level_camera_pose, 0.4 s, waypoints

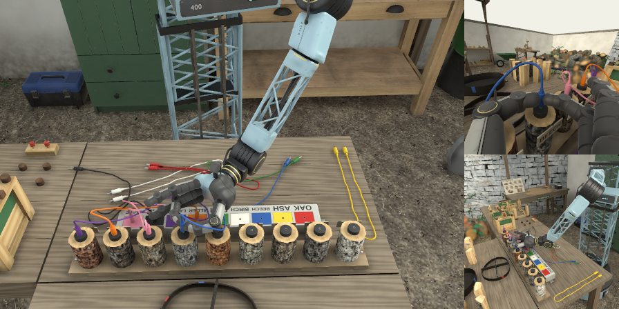R -132 799 597, -60 7 -80, -80 0 60, 4, tips 0 -15 157, 30 95 176, 0 12 160, -30 99 175. Camera 1751, -1 69 73, 100 1 0
R467700399440507420420500560004t500500500i500500500m500500500r500500500

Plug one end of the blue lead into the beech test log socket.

R467703399440507420420500560000t500519488m500468476
